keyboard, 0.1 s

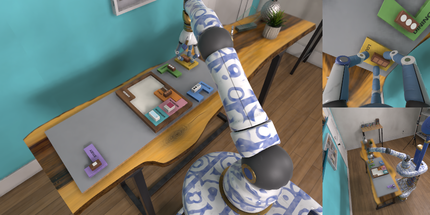R 116 611 823, 0 100 0, -66 0 75, 39, tips 0 -27 147, 24 14 146, -24 14 146. Base. Camera 658, -1 77 64, 100 2 0

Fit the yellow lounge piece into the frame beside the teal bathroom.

> f2 x8 thumb 0 3 -1 index -3 -2 -1 middle 4 -2 -2
